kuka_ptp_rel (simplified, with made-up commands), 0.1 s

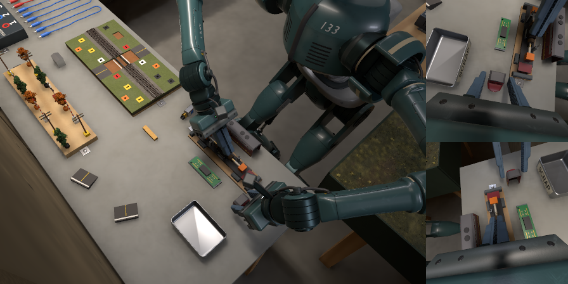R joints 113 5 -121 82 -27 41 -57, 456 131 57, -11 61 -79, 99 17 0, 4. L joints 112 63 -119 92 -49 62 -64, 496 269 42, 11 -55 -83, -98 -19 0, 47. Torso joints 297. Camera 745 473 789, -31 -44 -84, -85 53 4

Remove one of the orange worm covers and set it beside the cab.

R: PTP_REL {A1 -0.12, A2 -0.02, A3 -0.06, A4 0.02, A5 -0.05, A6 -0.12, A7 -0.04}
R: GRIP(6.8)
L: PTP_REL {A1 1.05, A2 0.06, A3 0.06, A4 1.42, A5 -0.20, A6 0.16, A7 1.20}
L: GRIP(31.4)
SET_torso({t1 1.2})
